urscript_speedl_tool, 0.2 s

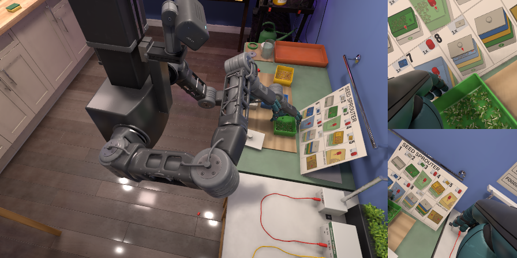R 240 633 544, 0 100 0, 97 0 -24, 96, tips 15 -12 123, 21 106 124, 4 106 125, -13 107 122. L 492 968 740, 0 100 -1, -99 1 17, 96, tips 15 24 116, 21 -118 117, 4 -118 118, -13 -119 114. Base. Camera 1775, -1 81 59, 100 2 0

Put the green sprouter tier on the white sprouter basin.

speedl(in_tool([0.000, 0.000, 0.000, 0.00, 0.00, 0.00]), a=5) # right
rq_move(0) # right
set_thumb([0.000, 0.000, 0.000]) # right
set_index([0.000, 0.000, 0.000]) # right
set_middle([0.000, 0.000, 0.000]) # right
set_ring([0.000, 0.000, 0.000]) # right
speedl(in_tool([0.000, 0.000, 0.008, 0.00, 0.00, 0.00]), a=5) # left
rq_move(0) # left
set_thumb([0.000, 0.000, 0.000]) # left
set_index([0.000, 0.000, 0.000]) # left
set_middle([0.000, 0.000, 0.000]) # left
set_ring([0.000, 0.000, 0.000]) # left
set_base([0.000, 0.000, 0.00])
